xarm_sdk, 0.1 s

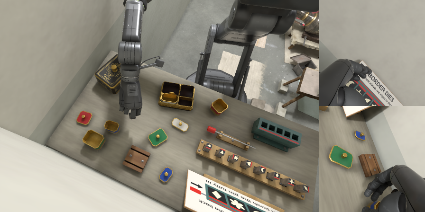R 463 -478 890, 12 -20 -97, 94 35 4, 16, tips 15 32 125, 24 62 125, 6 63 126, -10 41 66, -21 39 60. L 502 243 1105, 27 -96 1, -96 -27 -4, 96, tips 15 12 123, 21 -106 124, 4 -106 125, -13 -107 122, -28 -104 102. Base. Camera 735 -352 1580, -40 -3 -91, -14 99 3
right.set_servo_cartesian([462.7, -477.7, 890.5, 177.7, 13.3, 109.8])
right.set_gripper_position(141)
right.move_thumb(14.7, 31.6, 124.6)
right.move_index(23.7, 62.3, 125.3)
right.move_middle(6.4, 62.6, 125.5)
right.move_ring(-9.6, 40.5, 65.8)
right.move_little(-21.1, 39.3, 59.7)
left.set_servo_cartesian([502.4, 243.0, 1104.5, -72.0, -87.4, 177.7])
left.set_gripper_position(850)
left.move_thumb(15.0, 12.0, 123.1)
left.move_index(21.1, -105.6, 124.2)
left.move_middle(4.0, -106.2, 125.3)
left.move_ring(-12.6, -106.9, 121.5)
left.move_little(-28.1, -104.4, 102.2)
base.move(0.0, 0.0, 0.0)

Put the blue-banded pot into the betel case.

right.set_servo_cartesian([475.2, -499.4, 888.5, 175.7, 13.7, 100.9])
right.set_gripper_position(139)
right.move_thumb(14.8, 31.4, 124.6)
right.move_index(23.7, 62.0, 126.0)
right.move_middle(6.4, 62.3, 125.9)
right.move_little(-21.8, 39.2, 59.2)
left.set_servo_cartesian([502.3, 243.2, 1104.6, -70.8, -87.4, 176.5])
